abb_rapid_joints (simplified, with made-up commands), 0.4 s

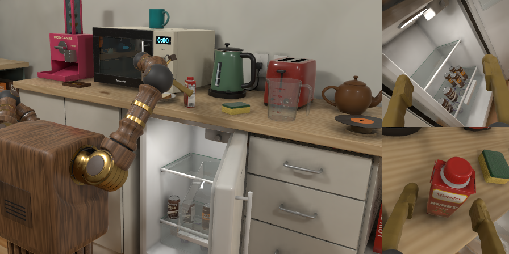R joints 146 12 58 79 88 90 91, 568 -172 949, 64 -54 -55, -64 -77 1, 76. L joints 120 53 29 142 -56 45 120, 401 92 672, 63 -78 -7, -75 -57 -33, 100. Torso joints 24. Camera -761 -1001 1237, 83 49 -27, 52 -85 3
T_ROB_R: MoveAbsJ [145.7,11.7,57.6,79.2,88.2,90.1,90.7], v10, fine, tool0;
T_ROB_R: g_MoveTo 76.0;
T_ROB_L: MoveAbsJ [120.1,52.9,29.1,142.0,-56.0,45.3,119.9], v10, fine, tool0;
T_ROB_L: g_MoveTo 100.0;
Set_torso [24.2];

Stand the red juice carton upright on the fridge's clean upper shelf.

T_ROB_R: MoveAbsJ [143.9,13.4,56.1,79.4,86.1,87.3,90.4], v80, fine, tool0;
T_ROB_L: MoveAbsJ [120.1,52.9,29.1,142.0,-55.9,45.3,119.9], v10, fine, tool0;
